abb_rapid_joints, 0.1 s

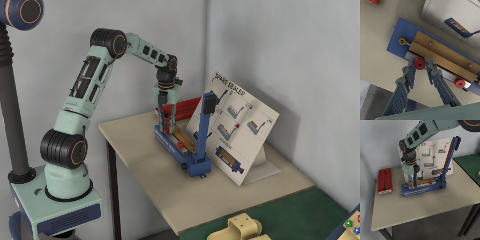R joints -34 43 -8 83 6 54 165, 535 277 893, 1 0 -100, 64 -77 0, 25. Torso joints 331. Camera -349 -1347 1979, 44 75 -50, 87 -50 0
MoveAbsJ [-34.0,42.6,-7.8,83.0,6.3,54.4,164.7], vmax, fine, tool0;
g_MoveTo 25.4;
Set_torso [330.8];

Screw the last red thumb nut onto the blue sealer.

MoveAbsJ [-34.1,41.8,-7.9,83.2,6.2,55.0,164.7], vmax, fine, tool0;
g_MoveTo 0.0;
Set_torso [331.6];
